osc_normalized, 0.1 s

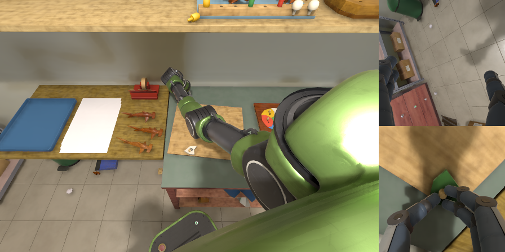R 706 -380 39, -1 0 -100, -6 100 0, 3, tips 0 -11 146, 12 12 147, -12 7 146. L 189 526 2, 59 14 -80, -72 -36 -60, 126, tips 0 75 145, 12 -74 147, -12 -74 147. Base. Head -32 56. Camera 94 -37 819, 47 -30 -83, -53 -85 0

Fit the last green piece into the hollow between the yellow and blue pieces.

[0.001, 0.002, 0.030, 0.000, 0.000, 0.000, 1.00, 0.000, 0.000, 0.000, 0.000, 0.000, 0.000, 0.000, 0.000, 0.000, 0.000, 0.000, 0.000, 0.000, 0.000, 0.000, -1.00, 0.000, 0.000, 0.000, 0.000, 0.000, 0.000, 0.000, 0.000, 0.000, 0.000, 0.000, 0.000, 0.000, 0.000]
